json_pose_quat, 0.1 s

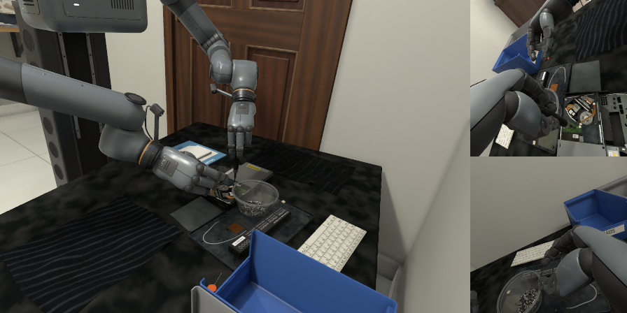R 541 -30 638, 30 81 -50, 94 -35 1, 8, tips 16 29 123, 25 64 125, 6 44 75, -13 40 67. L 485 121 630, 6 2 -100, -55 84 -1, 8, tips 17 -34 123, 24 -58 124, 6 -59 124, -14 -43 56. Base. Camera 883 -468 960, -50 74 -44, 81 59 7
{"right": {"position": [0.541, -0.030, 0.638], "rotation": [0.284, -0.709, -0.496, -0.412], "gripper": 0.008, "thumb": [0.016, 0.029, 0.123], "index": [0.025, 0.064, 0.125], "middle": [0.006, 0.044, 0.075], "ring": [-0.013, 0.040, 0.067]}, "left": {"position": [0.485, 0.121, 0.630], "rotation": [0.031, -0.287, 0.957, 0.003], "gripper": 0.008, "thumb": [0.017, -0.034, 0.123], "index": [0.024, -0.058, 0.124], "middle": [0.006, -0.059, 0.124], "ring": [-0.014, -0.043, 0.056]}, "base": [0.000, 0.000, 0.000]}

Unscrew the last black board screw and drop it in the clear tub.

{"right": {"position": [0.542, -0.029, 0.638], "rotation": [0.285, -0.708, -0.497, -0.413], "thumb": [0.017, 0.029, 0.124], "index": [0.025, 0.063, 0.125]}, "left": {"position": [0.484, 0.121, 0.628], "gripper": 0.000, "thumb": [0.022, -0.070, 0.106], "index": [0.023, -0.039, 0.115], "middle": [0.006, -0.039, 0.112], "ring": [-0.013, -0.042, 0.057]}}
